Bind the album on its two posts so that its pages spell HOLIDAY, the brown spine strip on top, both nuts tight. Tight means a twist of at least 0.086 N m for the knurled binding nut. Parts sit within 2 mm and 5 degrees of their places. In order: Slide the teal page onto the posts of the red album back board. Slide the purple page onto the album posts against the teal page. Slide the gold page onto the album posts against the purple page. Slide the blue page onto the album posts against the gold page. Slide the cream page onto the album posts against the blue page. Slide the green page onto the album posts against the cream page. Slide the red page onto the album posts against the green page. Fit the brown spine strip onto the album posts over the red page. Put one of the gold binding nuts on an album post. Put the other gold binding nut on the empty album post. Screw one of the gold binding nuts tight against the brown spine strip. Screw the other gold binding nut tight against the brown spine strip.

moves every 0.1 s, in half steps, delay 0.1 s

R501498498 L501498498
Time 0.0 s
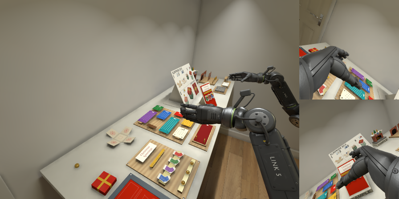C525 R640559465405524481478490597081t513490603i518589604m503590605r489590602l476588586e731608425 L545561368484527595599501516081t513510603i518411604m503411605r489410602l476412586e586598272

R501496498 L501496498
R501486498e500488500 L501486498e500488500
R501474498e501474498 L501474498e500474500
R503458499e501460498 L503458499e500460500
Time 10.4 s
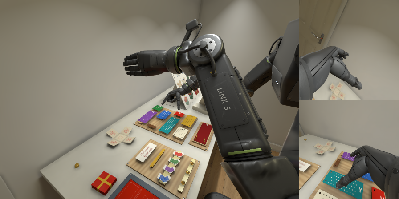C525 R531589423469583454416499555060t513489603i513587604m505536562r492534555l482532550e638570441 L495519360471527592596501530081t513510603i518411604m503411605r489410602l476412586e550555271

hold
R506498501
hold
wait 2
R503528501t500503501i500497501
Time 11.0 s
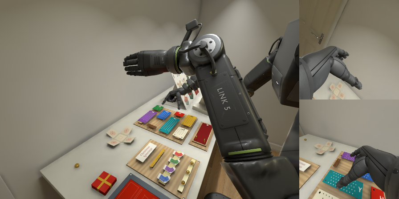C525 R532589423469583454416499555060t513489603i513587604m505536562r492534555l482532550e638570441 L495519360471527592596501530081t513510603i518411604m503411605r489410602l476412586e550555271

R503556501t500505501i500495501
R503570498t500504501i500495501
R502564499t500505501i500496500
R503542501t500505501
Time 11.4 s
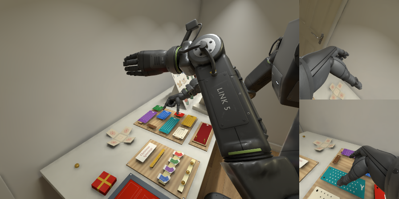C525 R532598423469583454416499555052t513494604i513580607m505536562r492534555l482532550e640572439 L495519360471527592596501530081t513510603i518411604m503411605r489410602l476412586e550555271

R503518501t500518502i500488501m500500498r500500499l501501498
Rt500502500i500503499m500501500r500500501l501500500
Rt500510501i500496501m500500499r500500499l500500499
Rt500493498i500514497m500500501r500500501l500500501
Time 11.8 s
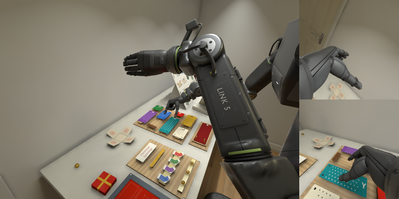C525 R532602423469583454416499555038t513504606i513572608m505537562r492533555l482533549e641572438 L495519360471527592596501530081t513510603i518411604m503411605r489410602l476412586e550555271

Rt500500499i500505499
Rt501515499i501488500m500500499r500501499l500501499
R502500499t500496500i500503499m500500501r500501500l501500500
R503514498t500492499i500505498l500500501
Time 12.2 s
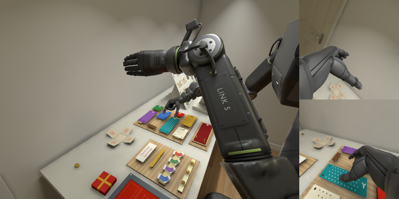C525 R532602423469583454416499555031t513510605i513571608m505537562r492534555l482533549e641572438 L495519360471527592596501530081t513510603i518411604m503411605r489410602l476412586e550555271

R505530497m500500501r500500501l500500501
R508544495
R507550493
R507550493
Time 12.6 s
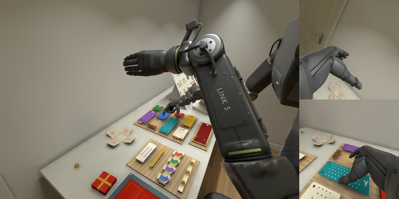C525 R532608422469583454416499555048t513498604i513580605m505537563r492534555l482533550e641573436 L495519360471527592596501530081t513510603i518411604m503411605r489410602l476412586e550555271

R507548493
R507542496
R505536497
R502522499
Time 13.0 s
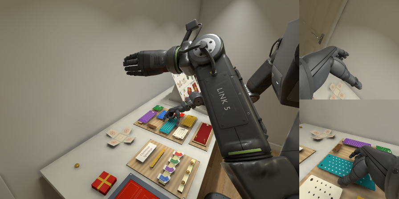C525 R533616421469583454416499555048t513497604i513580605m505537563r492534555l482533550e642575433 L495519360471527592596501530081t513510603i518411604m503411605r489410602l476412586e550555271

hold
hold
R503498501t500503500i500497500
Rt500507500i500494500
hold
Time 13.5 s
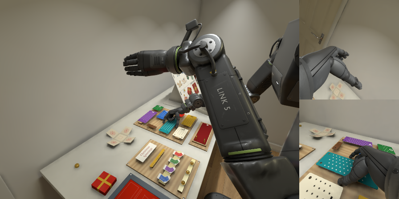C525 R533619421469583454416499555047t513498604i513579605m505537563r492534555l482533550e642575433 L495519360471527592596501530081t513510603i518411604m503411605r489410602l476412586e550555271

Rt499506500i499494500
Rt499505500i499494500
Rt500505500i500494500
Rt500503500i500497500m500500499
Rm500500498r500500498l500500499
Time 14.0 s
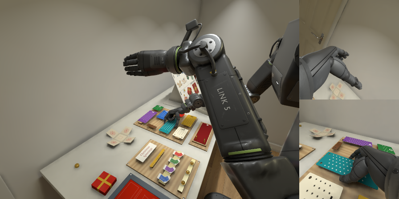C525 R533619421469583454416499555037t512505604i512573605m505537562r492534555l482533550e642575433 L495519360471527592596501530081t513510603i518411604m503411605r489410602l476412586e550555271

R503498501l500500498
R503476501m500500498r500500498
R506452498
R529444493
R562456485
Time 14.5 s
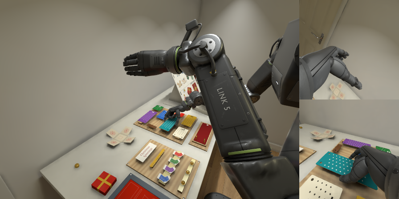C525 R534613421469583454416499555037t512505604i512573605m505537560r492534553l482533548e642575433 L495519360471527592596501530081t513510603i518411604m503411605r489410602l476412586e550555271

R596476478e586494508
R614488473e606490505
R625498468e614484499
R627500467
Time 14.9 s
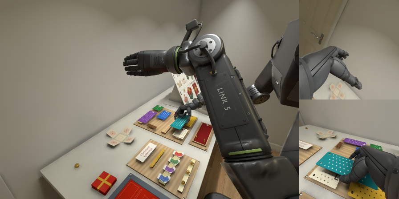C525 R550609417468583455417498555037t512505604i512573605m505537560r492534553l482533548e656574434 L496519360471527592596501529081t513510603i518411604m503411605r489410602l476412586e550555271

R625502468
R621502469
R604502472
R581500478
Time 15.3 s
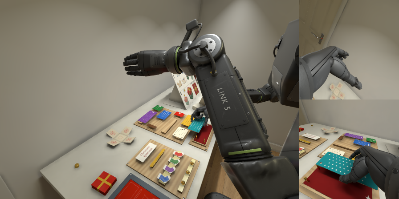C525 R572609412468583455417498555037t512505604i512573605m505537560r492534553l482533548e678569432 L496519360471527592596501529081t513510603i518411604m503411605r489410602l476412586e549555271

R551500486499500498500
hold
R508500497
hold
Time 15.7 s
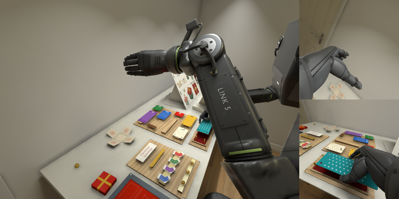C525 R581609409469583454417499555037t512505604i512573605m505537560r492534553l482533548e688564431 L496519360471527592596501530081t513510603i518411604m503411605r489410602l476412586e549555271

hold
hold
hold
R502500499
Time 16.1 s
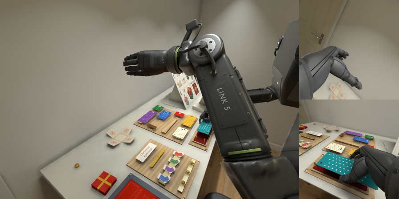C525 R581609409469583454417499555037t512505604i512573605m505537560r492534553l482533548e688564431 L496519360471527592596501530081t513510603i518411604m503411605r489410602l476412586e549555271

R502502499
hold
hold
hold
R490500485
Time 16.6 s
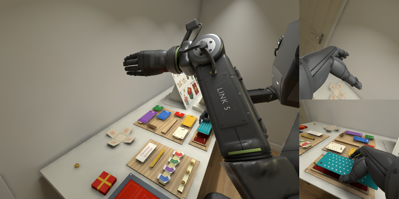C525 R581610409469583454417499555037t512505604i512573605m505537560r492534553l482533548e688564430 L496519360471527592596501530081t513510603i518411604m503411605r489410602l476412586e549555271

R481502472503498501500
R477504465
R483506470
R490508481
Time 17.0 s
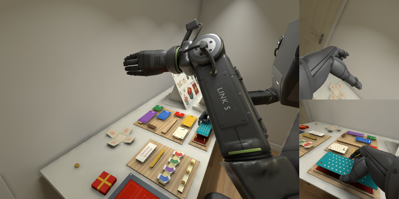C525 R578610405469584455416499554037t512505604i512573605m505537560r492534553l482533548e685568427 L496519360471527592596501530081t513510603i518411604m503411605r489410602l476412586e549555271

R496510491
R501508497
R503508501
R504506502
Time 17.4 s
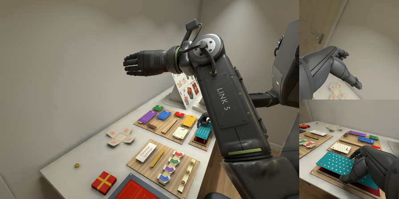C525 R577612403469584455416499554037t512505604i512573605m505537560r492534553l482533548e684570424 L496519360471527592596501530081t513510603i518411604m503411605r489410602l476412586e549555271

R504504502
R501502502
R497502499
R498502497
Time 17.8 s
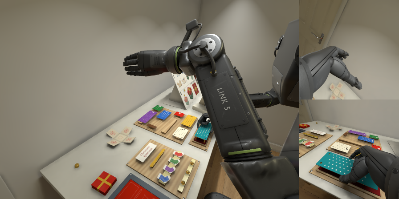C525 R577613403469584455416499554037t512505604i512573605m505537560r492534553l482533548e684569424 L496519360471527592596501530081t513510603i518411604m503411605r489410602l476412586e549555271

R501502494
R507502496
R508502497
R506502501
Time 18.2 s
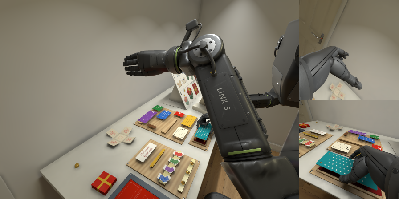C525 R576614403469584455416499554037t512505604i512573605m505537560r492534553l482533548e683570424 L495519360471527592596501530081t513510603i518411604m503411605r489410602l476412586e549555271

R501504504
R499508503
R500514500
R502516499
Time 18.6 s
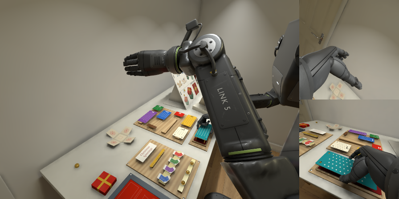C525 R577614403469584455416499554037t512505604i512573605m505537560r492534553l482533548e684570424 L496519360471527592596501530081t513510603i518411604m503411605r489410602l476412586e549555271

R502516499
R502510499
hold
hold
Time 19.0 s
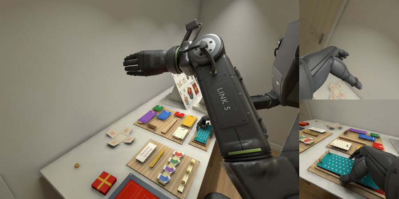C525 R577617403469584455416499554037t512505604i512573605m505537560r492534553l482533548e683570423 L496519360471527592596501530081t513510603i518411604m503411605r489410602l476412586e549555271

R503500501
hold
Rm500500499r500500499l500500499
Rt500501500i500499500m500500499r500500499l500500499
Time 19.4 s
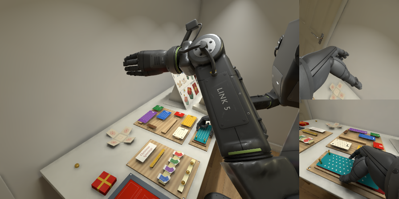C525 R577618403469584455416499554037t512505604i512573605m505537560r492534553l482533548e683570423 L495519360471527592596501530081t513510603i518411604m503411605r489410602l476412586e549555271

Rt500499500i500501500m500500501r500500501l500500501
Rt500498500i500502500m500500501r500500501l500500501
Rt500498500i500502500
Rt500497500i500503500
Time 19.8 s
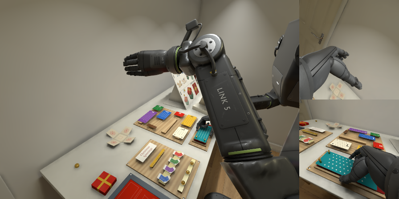C525 R577618403469584455416499554039t512504604i512574605m505537560r492534553l482533549e683570423 L495519360471527592596501530081t513510603i518411604m503411605r489410602l476412586e549555271

Rt500494500i500507500m500500501r500500501
Rt500495500i500506500l501500501
Rm500500502r500500501
Rr500500501
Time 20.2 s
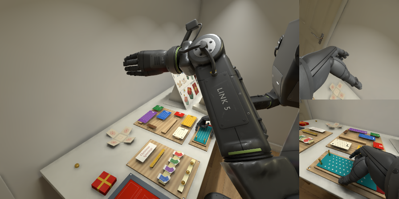C525 R577618403469584455416499554047t512498604i512580605m505537561r492534554l482533549e683570423 L496519360471527592596501530081t513510603i518411604m503411605r489410602l476412586e549555271

R502494499
R500470500
R495444503e496494519
R469442518
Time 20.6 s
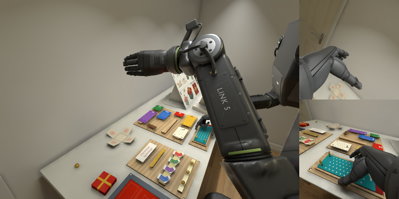C525 R576615403469584455416499554049t512497604i512581605m505537562r492534555l482533550e683570423 L496519360471527592596501530081t513510603i518411604m503411605r489410602l476412586e549555271

R438458533
R409478548498498501500
R393492556497498502500
R388498559
